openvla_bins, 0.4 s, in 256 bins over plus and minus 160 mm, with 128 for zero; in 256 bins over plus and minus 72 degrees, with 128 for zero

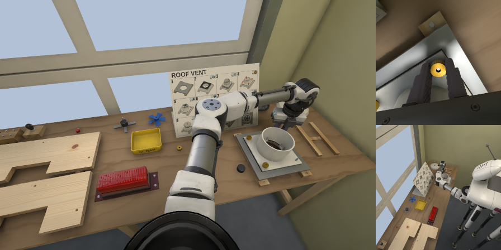R 404 30 726, 0 68 74, 99 11 -10, 21. Base. Camera 610, 0 -68 -73

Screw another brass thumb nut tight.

128 128 128 128 180 184 83 128 128 128
